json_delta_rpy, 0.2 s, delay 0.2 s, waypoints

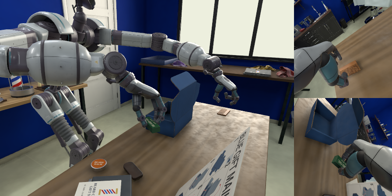R 678 -395 140, 26 -28 -92, 75 66 1, 27, tips 21 34 153, 29 81 154, 6 82 154. L 1001 131 64, -1 -1 -100, -94 33 0, 34, tips 22 -20 139, 23 -96 141, 8 -54 93. Base. Camera 853 -1025 461, -27 90 -33, 96 29 1

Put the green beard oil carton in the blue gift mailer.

{"right": {"position": {"x": -45.7, "y": 54.5, "z": -2.9}, "rotation": {"roll": 0.2, "pitch": 0.7, "yaw": -17.7}, "grip": 0.11, "thumb": {"thumb_x": 0.9, "thumb_y": 15.8, "thumb_z": -3.9}, "index": {"index_x": -0.1, "index_y": -9.8, "index_z": -2.6}, "middle": {"middle_x": 0.2, "middle_y": -5.6, "middle_z": -1.8}}, "left": {"position": {"x": 0.7, "y": -0.4, "z": -0.8}, "rotation": {"roll": 0.1, "pitch": -0.6, "yaw": 0.0}, "thumb": {"thumb_x": 0.4, "thumb_y": 0.5, "thumb_z": 0.0}, "index": {"index_x": -0.2, "index_y": -0.3, "index_z": 0.1}, "middle": {"middle_x": 0.0, "middle_y": 0.0, "middle_z": -0.1}}, "base": {"forward": 0.0, "left": 0.3, "turn_left": 0.0}}
